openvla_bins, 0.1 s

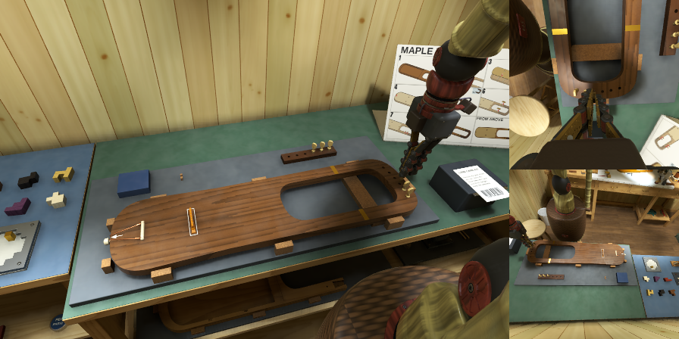R 381 -5 756, -1 73 68, -25 -66 71, 4. Camera 622, 0 -73 -68

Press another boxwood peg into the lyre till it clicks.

128 130 129 127 128 129 0
